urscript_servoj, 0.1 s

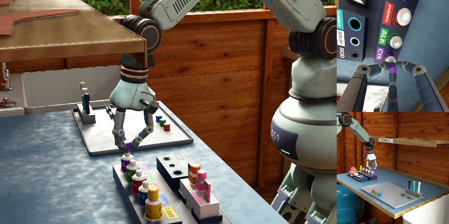R joints -19 38 80 -8 48 37, 582 181 105, 14 -2 -99, 96 -23 15, 14, tips 0 -16 146, 13 7 146, -13 7 146. Torso joints 286. Base. Camera 778 1164 512, -27 -91 -32, -96 29 -1
servoj([-0.3235, 0.6688, 1.3929, -0.1421, 0.8348, 0.6377])
rq_move(230)
set_thumb([0.000, -0.016, 0.146])
set_index([0.013, 0.007, 0.146])
set_middle([-0.013, 0.007, 0.146])
set_torso([0.286])
set_base([0.000, 0.000, 0.0000])

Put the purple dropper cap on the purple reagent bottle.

servoj([-0.3242, 0.6786, 1.4007, -0.1452, 0.8175, 0.6419])
rq_move(255)
set_thumb([0.000, -0.004, 0.140])
set_index([-0.002, -0.002, 0.138])
set_middle([0.002, 0.000, 0.138])
set_base([0.000, 0.000, -0.0001])
